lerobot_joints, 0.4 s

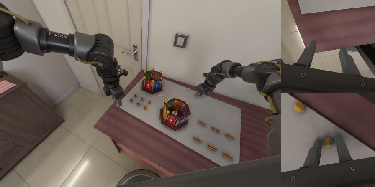R joints 86 46 -125 57 -45 15 -75, 609 -540 24, 18 2 -98, 8 -100 0, 31. L joints 111 6 -115 101 -64 17 -56, 495 60 205, -1 0 -100, -87 -50 1, 50. Torso joints 832. Base. Camera 128 -12 663, 65 -10 -75, -15 -99 0
{"right_j1.pos": 86.0, "right_j2.pos": 46.2, "right_j3.pos": -124.8, "right_j4.pos": 56.9, "right_j5.pos": -45.3, "right_j6.pos": 14.7, "right_j7.pos": -74.9, "right_grip.pos": 28, "left_j1.pos": 111.0, "left_j2.pos": 6.2, "left_j3.pos": -115.4, "left_j4.pos": 100.8, "left_j5.pos": -63.6, "left_j6.pos": 16.6, "left_j7.pos": -56.3, "left_grip.pos": 45, "t1.pos": 831.7, "forward.pos": 0.0, "left.pos": 0.0, "turn_left.pos": 0.0}

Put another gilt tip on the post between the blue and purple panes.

{"right_j1.pos": 85.9, "right_j2.pos": 46.2, "right_j3.pos": -124.8, "right_j4.pos": 56.7, "right_j5.pos": -45.3, "right_j6.pos": 14.8, "right_j7.pos": -75.0, "right_grip.pos": 0, "left_j1.pos": 111.0, "left_j2.pos": 6.2, "left_j3.pos": -115.4, "left_j4.pos": 100.8, "left_j5.pos": -63.6, "left_j6.pos": 16.6, "left_j7.pos": -56.3, "left_grip.pos": 45, "t1.pos": 831.7, "forward.pos": 0.0, "left.pos": 0.0, "turn_left.pos": 0.0}
